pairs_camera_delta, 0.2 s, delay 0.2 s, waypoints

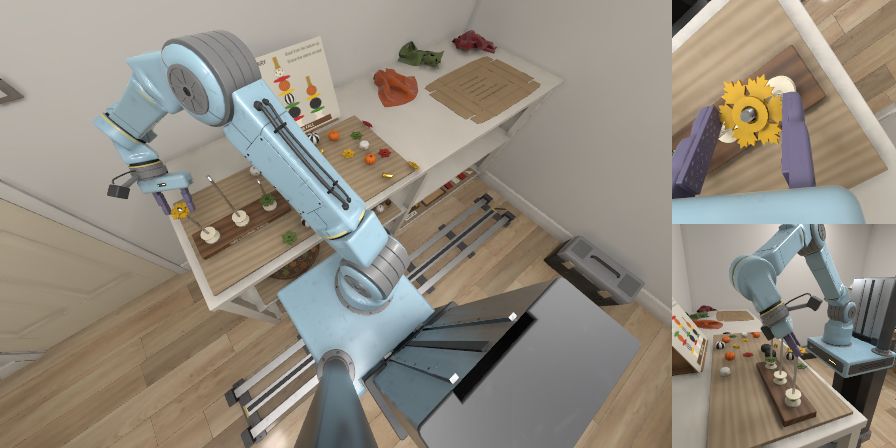R -427 -37 574, 10 86 49, -98 16 -9, 47. Camera 703, 0 -46 -89

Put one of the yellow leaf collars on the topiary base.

position x=+0 y=+43 z=+82 rotation rx=+0.1 ry=+0.0 rz=+0.0 grip=-8
